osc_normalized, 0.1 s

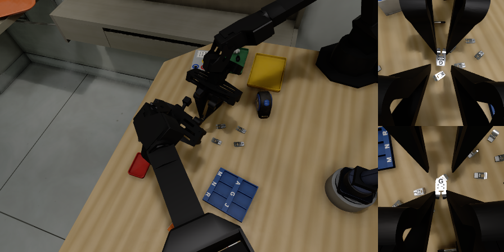R 404 -24 85, 9 39 -92, 98 -21 1, 15. L 415 22 97, -15 -58 -80, -97 26 0, 28. Camera 228 331 645, 30 -45 -84, -89 -45 -7

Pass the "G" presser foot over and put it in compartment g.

[0.000, 0.000, 0.000, -0.002, -0.003, 0.001, 0.85, -0.002, -0.022, -0.017, -0.005, 0.001, 0.001, 0.15]
